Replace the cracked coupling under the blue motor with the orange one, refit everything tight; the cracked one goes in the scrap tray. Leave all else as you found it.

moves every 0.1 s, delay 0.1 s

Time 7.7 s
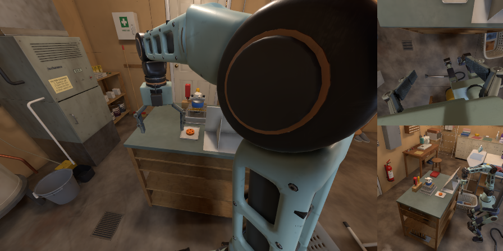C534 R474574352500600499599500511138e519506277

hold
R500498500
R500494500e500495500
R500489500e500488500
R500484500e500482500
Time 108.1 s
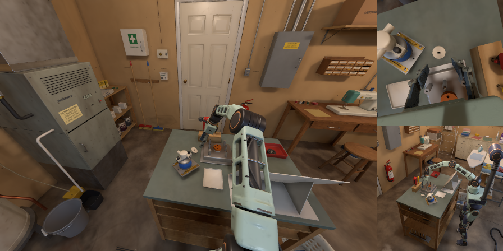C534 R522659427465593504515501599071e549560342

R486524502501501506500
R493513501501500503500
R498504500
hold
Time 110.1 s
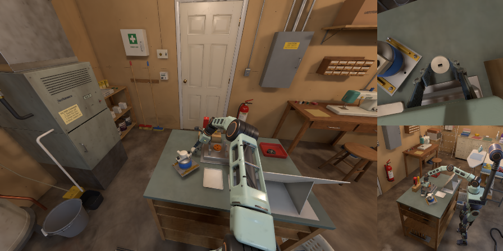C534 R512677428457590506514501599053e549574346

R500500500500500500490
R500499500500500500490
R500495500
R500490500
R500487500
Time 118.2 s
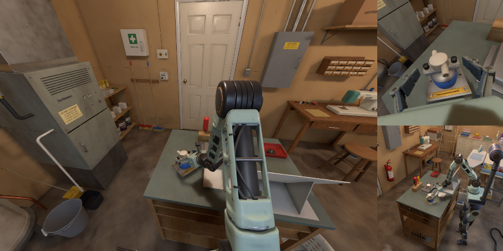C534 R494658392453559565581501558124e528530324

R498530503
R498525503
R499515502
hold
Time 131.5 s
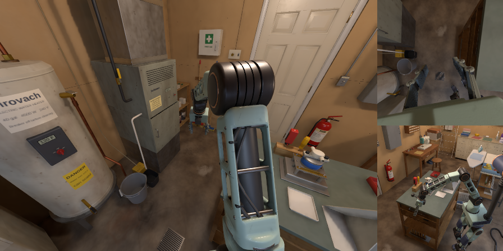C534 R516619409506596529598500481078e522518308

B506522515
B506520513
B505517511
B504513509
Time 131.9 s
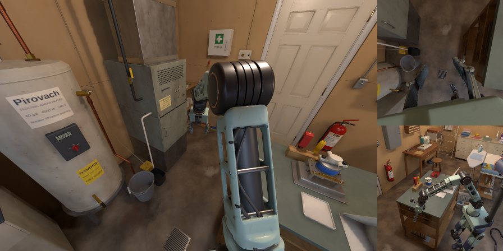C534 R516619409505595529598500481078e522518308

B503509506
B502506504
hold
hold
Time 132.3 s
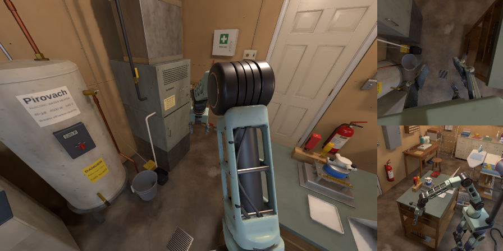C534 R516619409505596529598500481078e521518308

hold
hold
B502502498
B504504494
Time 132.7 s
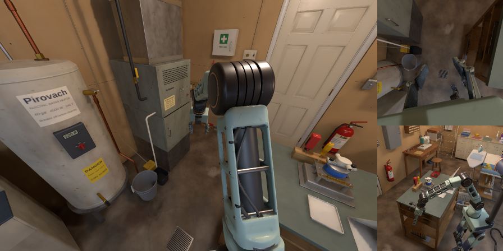C534 R516619409505595529598500481078e520518308

B506506490
B508508487
B511510484
B513512481
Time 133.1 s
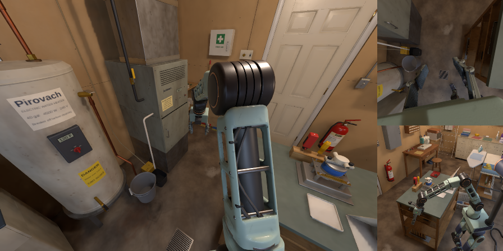C534 R516619409505595529598500481078e521518308

B515514477
B517515473
B519517471
B522519467
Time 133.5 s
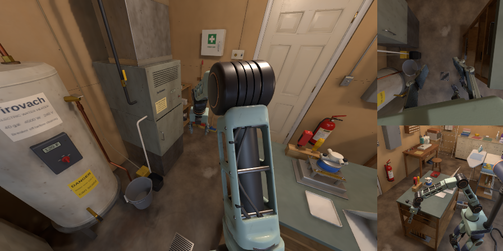C534 R516619409505595529598500482078e521518307

B524521464
B526522462
B527524459
B529525457
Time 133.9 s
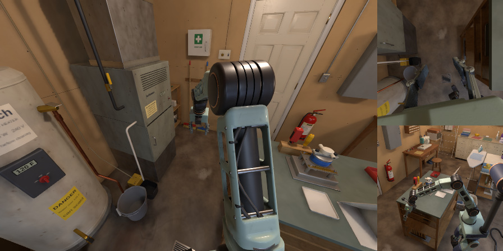C534 R516619409505595529598500481078e521518307

B531526454
B533528451
B534529449
B536531446
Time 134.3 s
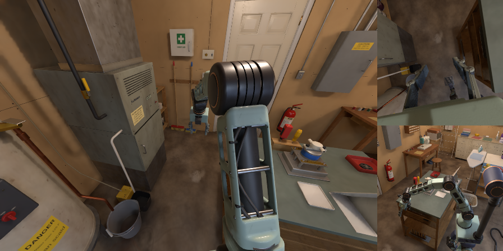C534 R516619409505596529598500482078e521518306

B538532444
B538532443
B540533441
B540533440
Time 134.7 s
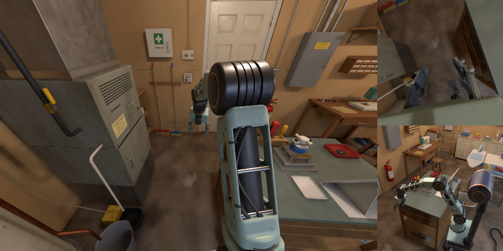C534 R516619409505596529598500481078e521518306

B542535437
B542536437
B544536436
B544536436
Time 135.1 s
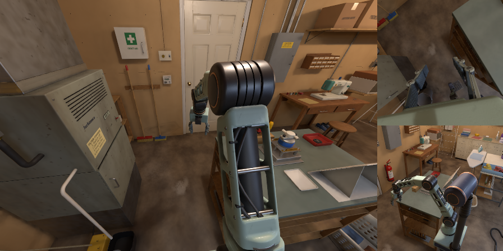C534 R516619409505595529598500481078e522518306

B544537435
B544537434
B545537433
B546537433
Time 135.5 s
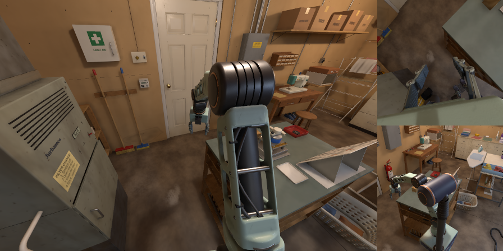C534 R516619409505595529598500481078e522518306

B546538433
B544537434
B545538433
B544536435
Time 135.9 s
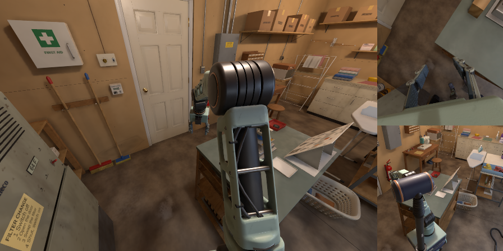C534 R516619409505595529598500481078e522518306

B544536436
B543536437
B542535438
B541534439
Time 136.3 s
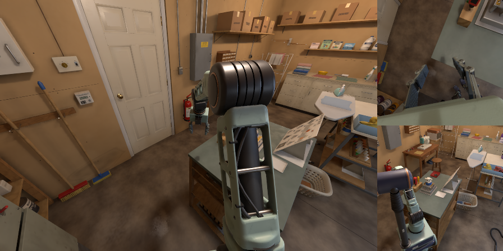C534 R516619409505596529598500481078e522518306

B541534439
B539533442
B538532443
B537532444
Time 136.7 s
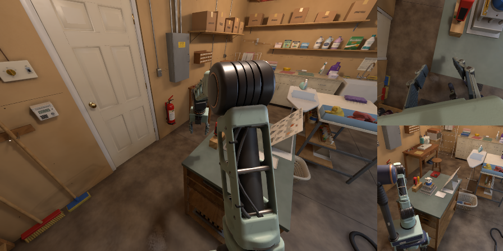C534 R516619409505596529598500481078e521518306

B536530447
B534529449
B532528451
B530527454
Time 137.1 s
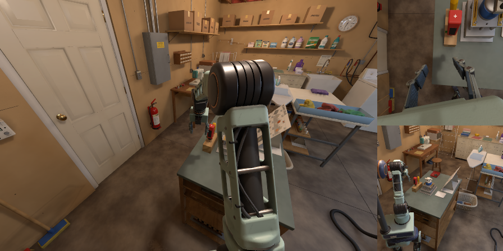C534 R516619409505596529598500481078e521518306

B529525457
B528523459
B525522462
B522520466
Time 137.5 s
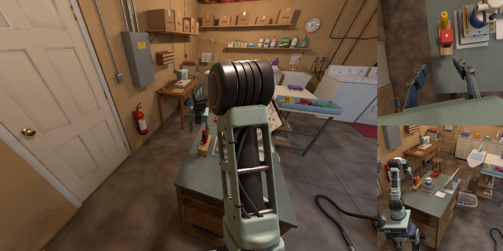C534 R516619409505596529598500481078e521518307

B521518468
B519516471
B517515475
B514514478
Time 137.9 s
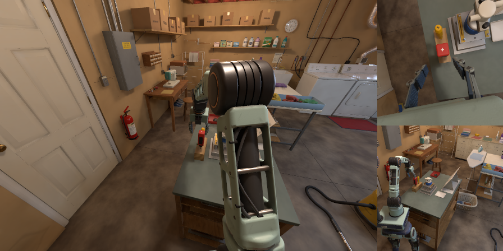C534 R516619409505596529598500481078e521518307

B512511481
B510509484
B508507488
B506505492
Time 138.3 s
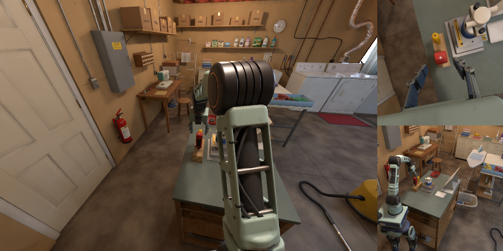C534 R516619409505596529598500481078e520518308

B503503495
hold
hold
hold
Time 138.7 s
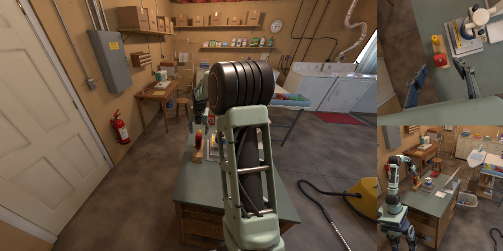C534 R516619409505596529598500481078e520518308

hold
R502498505
R503496508500501500500
R503499508
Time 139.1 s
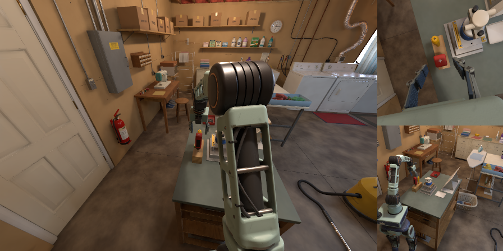C534 R516618411505595529598500481078e520518309

R502504505
hold
hold
hold
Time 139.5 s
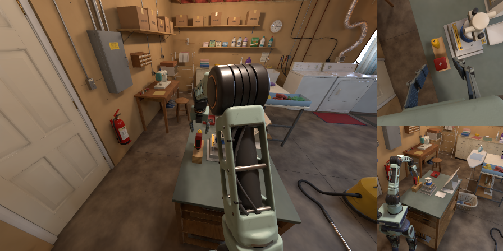C534 R517619412506596529598500481078e520520311

hold
hold
R500511500501500499500
R500523501503501499500
R499533501503501499500
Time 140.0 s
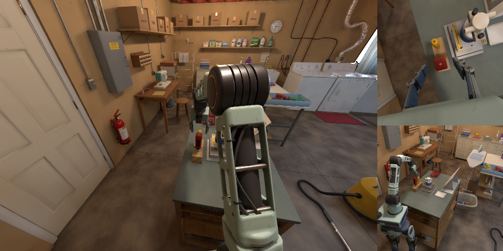C534 R517621412506595530598500481078e520520311

R500538500
R500541499
R500540499
R500539499
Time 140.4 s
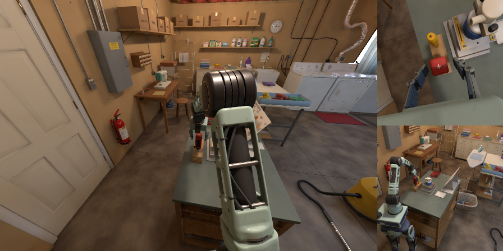C534 R517637412507595532598499480078e518524316

R500538500
R501532499
R502523499
R505511498
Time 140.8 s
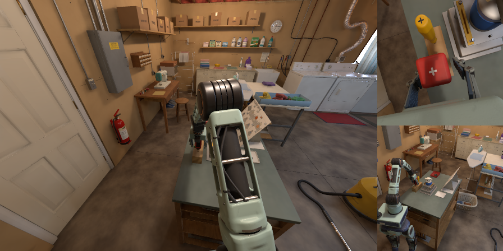C534 R517653412507594532598499480078e516530323

R507504498
R508500498
R508500498
R507500499
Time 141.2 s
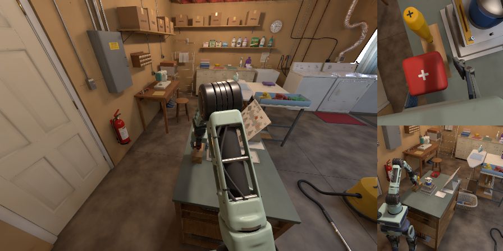C534 R519656411507594532598499480078e517531324

R505500500500500500500
hold
R499499500
R498498500
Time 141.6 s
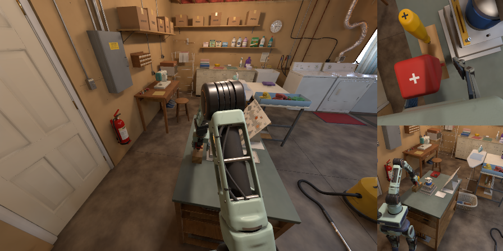C534 R521656411507594532598500480078e519531324

R494495501
R490490503
R490486503
R493486501
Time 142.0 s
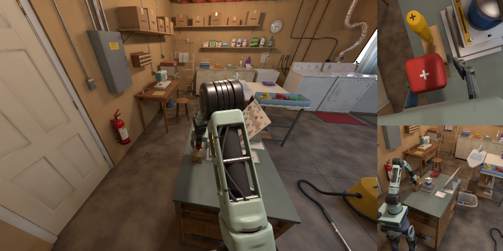C534 R519654412507594532598500480078e517530323

R496491501
hold
hold
R500500500500500500460
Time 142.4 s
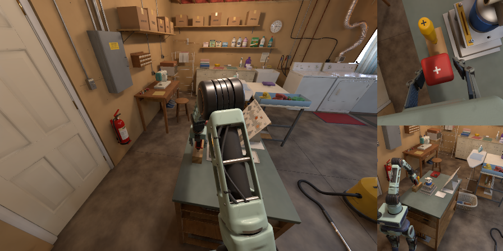C534 R517650412507594532598499480078e517529321

R500500500500500500460
R500500500500500500460
R500500500500500500460
R500500500500500500460
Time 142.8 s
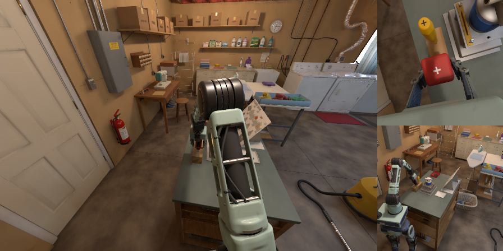C534 R517650412507594532598499480055e517529321

R500500500500500500460
R500498500500500500490
R500488500500500500490
R500475500500500500490
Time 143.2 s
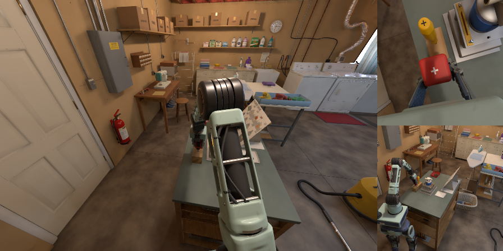C534 R517650412507594532598499480041e517529321

R500465500
R500463500
R500467500
R500473500
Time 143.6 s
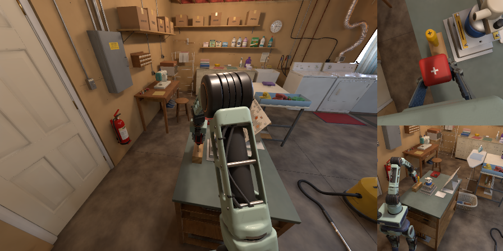C534 R517637412507594532598499480041e518524316

R500485500
hold
R500499500
hold
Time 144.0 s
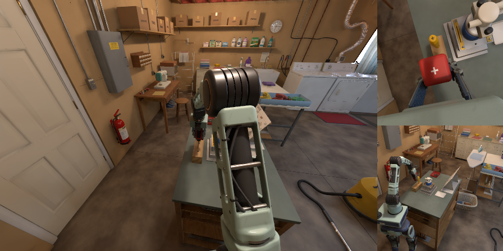C534 R517630412507595532598499480041e519522313

R502498500
R513493503
R525487506
R538481508501500500500
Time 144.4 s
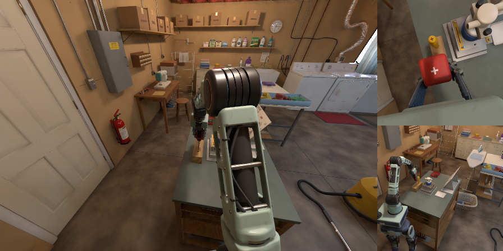C534 R519629413507595532598499480041e520522313

R546478509501500499500
R546477510
R540481508500500499500
R526495506
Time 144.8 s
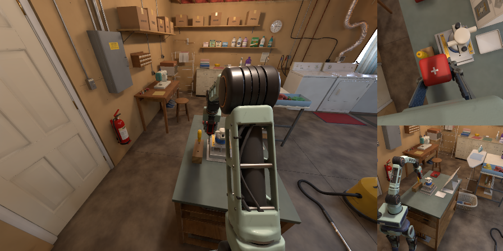C534 R537620417508594533598499480041e527521313

R513507503
R504508501
hold
hold
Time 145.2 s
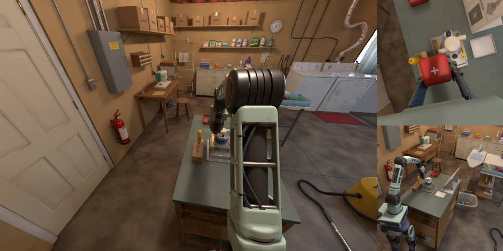C534 R545621418508594533598498480041e531522314

hold
R500502499
R500505499
R500505499501499500500
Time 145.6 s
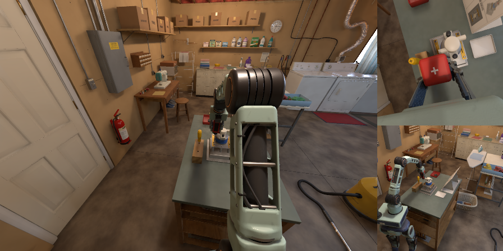C534 R545621418508594533598498480041e530522314

R498504500
R497504500500500500500
R498504501
R499508500
